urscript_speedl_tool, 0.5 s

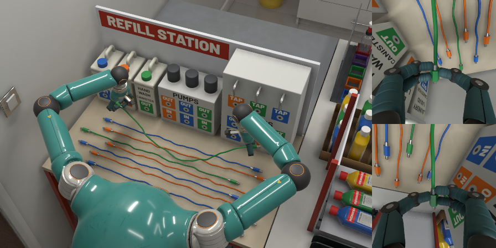R 204 1462 1089, 20 98 9, 0 -9 100, 7, tips 0 -13 130, 12 9 131, -12 12 131. L -333 1467 1326, -14 97 20, -73 3 -69, 8, tips 0 16 130, 12 -8 131, -12 -10 132. Base. Camera 1623, -3 77 64, 100 3 0

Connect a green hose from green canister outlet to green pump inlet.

speedl(in_tool([0.187, 0.087, -0.016, -0.36, 0.20, -0.90]), a=5) # right
rq_move(255) # right
set_thumb([0.000, 0.000, 0.000]) # right
set_index([0.000, 0.000, 0.000]) # right
set_middle([0.000, 0.000, 0.000]) # right
speedl(in_tool([0.052, -0.022, 0.006, 0.19, 0.03, 0.95]), a=5) # left
rq_move(255) # left
set_thumb([0.000, -0.004, -0.003]) # left
set_index([0.000, 0.004, -0.002]) # left
set_middle([0.000, 0.004, -0.001]) # left
set_base([0.000, 0.000, 0.000])
